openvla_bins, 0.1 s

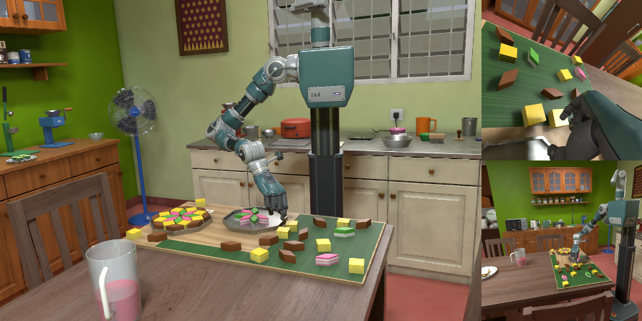R 119 176 1339, 6 97 23, 53 16 -83, 27, tips 15 18 125, 15 77 125, 6 43 74, -10 40 66, -21 39 59. Base. Camera 1302, -6 -97 -22

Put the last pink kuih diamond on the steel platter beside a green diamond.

136 131 112 130 142 131 73 128 128 128 128 128 128 128 128 128 128 128 128 128 128 128 128 128 128
